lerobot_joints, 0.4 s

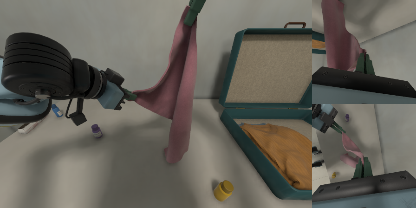R joints 151 20 -65 72 -82 104 146, 520 -78 551, 43 29 -85, 89 1 45, 3. L joints 118 41 -62 126 -114 80 31, 504 81 350, 67 -43 -61, 69 67 28, 3. Torso joints 399. Base. Head 0 34. Camera 205 0 522, 83 0 -56, 0 -100 0
{"right_j1.pos": 150.7, "right_j2.pos": 19.9, "right_j3.pos": -65.2, "right_j4.pos": 72.4, "right_j5.pos": -81.7, "right_j6.pos": 103.6, "right_j7.pos": 146.3, "right_grip.pos": 3, "left_j1.pos": 118.3, "left_j2.pos": 40.9, "left_j3.pos": -61.5, "left_j4.pos": 126.4, "left_j5.pos": -113.6, "left_j6.pos": 80.3, "left_j7.pos": 30.8, "left_grip.pos": 3, "t1.pos": 399.3, "forward.pos": 0.0, "left.pos": 0.0, "turn_left.pos": 0.0, "pan.pos": 0.0, "tilt.pos": 34.4}

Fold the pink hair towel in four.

{"right_j1.pos": 149.6, "right_j2.pos": 23.2, "right_j3.pos": -63.3, "right_j4.pos": 77.4, "right_j5.pos": -79.4, "right_j6.pos": 103.1, "right_j7.pos": 150.6, "right_grip.pos": 0, "left_j1.pos": 124.1, "left_j2.pos": 43.3, "left_j3.pos": -60.5, "left_j4.pos": 123.1, "left_j5.pos": -101.4, "left_j6.pos": 83.4, "left_j7.pos": 18.8, "left_grip.pos": 0, "t1.pos": 398.2, "forward.pos": 0.0, "left.pos": 0.1, "turn_left.pos": 0.0, "pan.pos": 0.0, "tilt.pos": 34.4}
